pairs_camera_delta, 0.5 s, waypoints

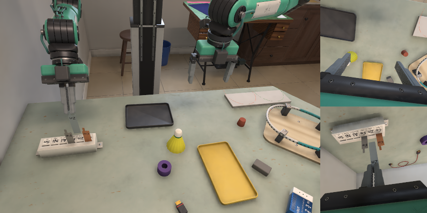R -251 8 554, 7 100 6, 98 -8 19, 5. L 156 -91 646, -6 74 67, 99 -5 15, 110. Base. Camera 557, 6 -74 -66

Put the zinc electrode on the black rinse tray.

R: position x=+3 y=-26 z=-26 rotation rx=+9.8 ry=-0.6 rz=+1.6 grip=-5 | L: position x=+0 y=+1 z=+0 rotation rx=+0.1 ry=+0.0 rz=+0.0 | base forward=+0 left=+0 turn_left=+0.0
